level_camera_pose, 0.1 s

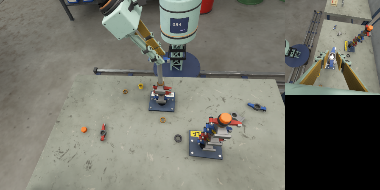R 0 448 460, 50 86 -7, -14 0 -99, 34. Camera 837, -12 84 53, 99 14 0
R500612365550586493486500401034

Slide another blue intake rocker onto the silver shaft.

R500614365550586493486500401025
